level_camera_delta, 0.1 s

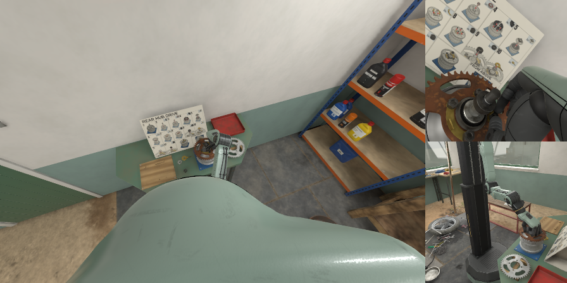R -6 850 515, 0 100 3, -32 -2 95, 0, tips 23 42 128, 24 69 130, 8 52 86, -13 48 77. Base. Head -14 58. Camera 993, 0 84 54, 100 0 0

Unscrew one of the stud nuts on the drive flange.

R499500501500470501500t501508496i502491496m500500496r500500497 B500500500
